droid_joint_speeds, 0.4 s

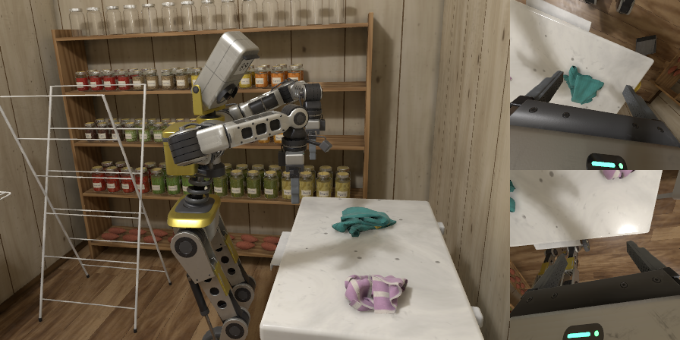R joints -12 105 27 110 -71 99 -154, 348 -399 1112, 0 0 -100, 0 -100 0, 110. L joints 112 10 -90 87 -69 94 -102, 403 -25 1123, 0 0 -100, 0 100 0, 110. Torso joints 438. Base. Camera 368 -1542 1535, -11 95 -30, 99 10 -4

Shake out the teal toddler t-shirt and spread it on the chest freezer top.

[0.00, 0.00, 0.00, 0.00, 0.00, 0.00, 0.00, 0.00, 0.00, 0.00, 0.00, 0.00, 0.00, 0.00, 0.00, 0.00, 0.000, 0.041, 0.000, -0.043]
